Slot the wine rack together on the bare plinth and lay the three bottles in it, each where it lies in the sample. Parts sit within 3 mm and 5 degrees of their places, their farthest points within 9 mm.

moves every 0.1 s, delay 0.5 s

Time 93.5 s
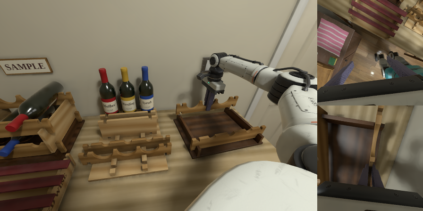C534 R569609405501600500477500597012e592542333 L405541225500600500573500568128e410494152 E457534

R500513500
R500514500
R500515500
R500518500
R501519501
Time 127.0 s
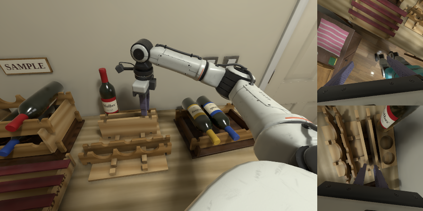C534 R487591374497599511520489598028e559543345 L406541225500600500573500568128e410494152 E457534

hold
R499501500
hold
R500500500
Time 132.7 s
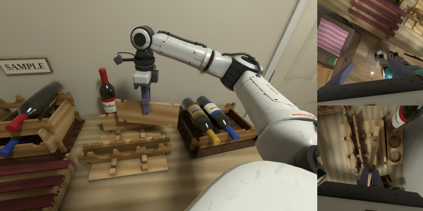C534 R493581363499600501516499599012e563536344 L405541225500600500573500568128e410494152 E457534

R551495487499517500500
R552495487499518500500
R551495487500518499500
R550495488500518499500
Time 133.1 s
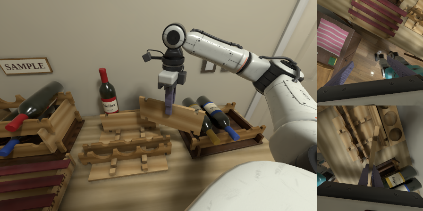C534 R516579357499600501542500591012e585536337 L405541225500600500573500568128e410494152 E457534

R550495491500518499500
R550495497499518500500e525499464
R549495505499517500500e521490465 Le500497499
R548495513500518499500e516481468
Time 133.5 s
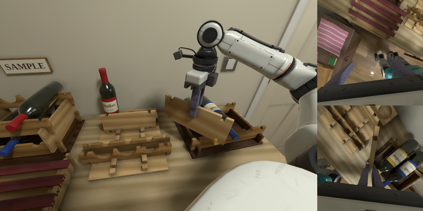C534 R538578351499600500565501576012e603538325 L405541225500600500573500568128e410494152 E457534

R546495518500518499500e511479474
R544496523500516500500e505478483
R542499528501513499500e501475489
R539503532501509499500e497474496
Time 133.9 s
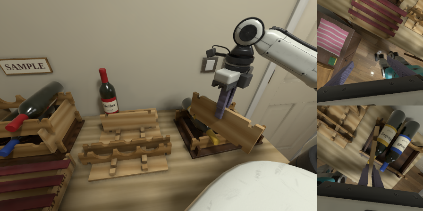C534 R560576348499600500583501555012e617540308 L406542225500600500573500568128e410494152 E457534

R536505535501505499500e493482508
R535508539e491496518
R533510541
R531511540
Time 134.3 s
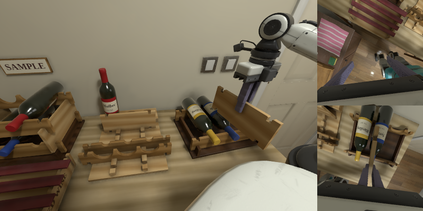C534 R581574355499600499595501532012e622531297 L405541225500600500573500568128e410493152 E457534

R528512538
R523513530
R516513522
R509510513
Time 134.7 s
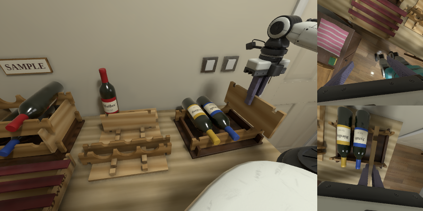C534 R598576370499600499597501523012e619524300 L405541225500600500573500568128e410494152 E457534

R503508505
R500504501500500500500
hold
hold
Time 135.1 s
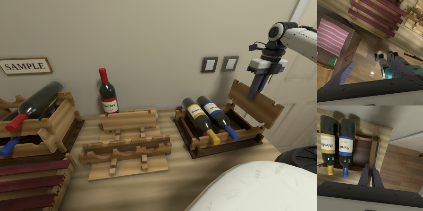C534 R610581386499600499597501523012e613529313 L405541225500600500573500568128e410493152 E457534

hold
hold
R499500500
R498500500
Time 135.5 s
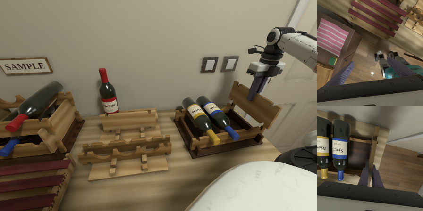C534 R613584389500600500597500523012e611531315 L405541225500600500573500568128e410493152 E457534

hold
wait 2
R500501500
R500504500
R500506500
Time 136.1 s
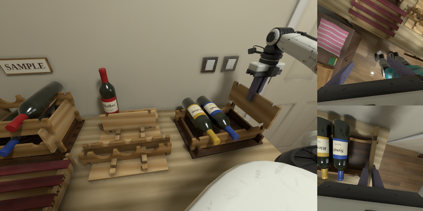C534 R612585389500600500597500523012e611531316 L405541225500600500573500568128e410493152 E457534

R500507499
R500509499
R500509500
R500507500
R500508500
